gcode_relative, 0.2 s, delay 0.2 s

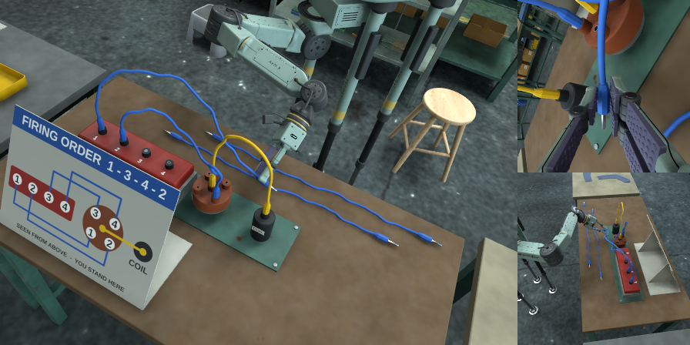R 593 493 959, 68 46 -57, -12 -70 -70, 14. Base. Camera 940 1063 1742, -33 -56 -76, -92 36 13

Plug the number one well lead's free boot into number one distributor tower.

G91 G1 X19.5 Y-16.1 Z14.0 A3.7 B-10.4 C2.3 S0.0
